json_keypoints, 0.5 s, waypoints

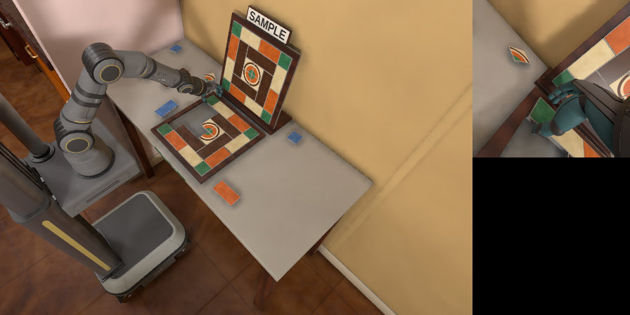R 584 -36 32, 12 -1 -99, 99 -2 13, 55, tips 14 5 104, 18 73 105, 4 73 105. Base. Camera 25 -777 960, 38 40 -83, 73 -68 1
{"arm": {"points": [569.5, -35.0, 151.0, 547.3, -34.9, 27.2, 621.6, -36.6, 36.6], "thumb": [13.8, 5.1, 104.4], "index": [17.6, 72.6, 105.5], "middle": [3.6, 72.6, 105.2]}, "base": [0.0, 0.0, 0.000]}

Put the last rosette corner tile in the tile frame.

{"arm": {"points": [572.0, 24.5, 179.2, 542.9, 32.5, 56.5, 619.6, 16.0, 62.5], "thumb": [12.8, 3.8, 104.4], "index": [17.6, 74.8, 105.4], "middle": [3.6, 75.0, 105.1]}, "base": [-0.4, 0.1, 0.000]}
